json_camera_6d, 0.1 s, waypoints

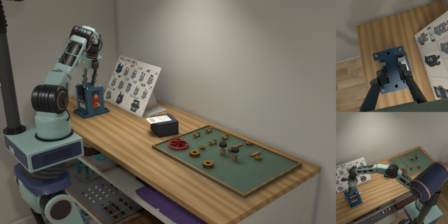R -450 -161 2245, -21 79 58, 77 -24 60, 39. Base. Camera 830, -1 -93 -36
{"arm": {"position": [-0.450, -0.161, 2.245], "rotation": [-0.609, -0.567, 0.555, 0.766, -0.238, 0.598], "gripper": 0.039}, "base": [0.000, 0.000, 0.000]}

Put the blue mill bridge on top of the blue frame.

{"arm": {"position": [-0.450, -0.160, 2.245], "rotation": [-0.603, -0.570, 0.559, 0.771, -0.234, 0.593], "gripper": 0.046}, "base": [0.000, 0.001, 0.000]}
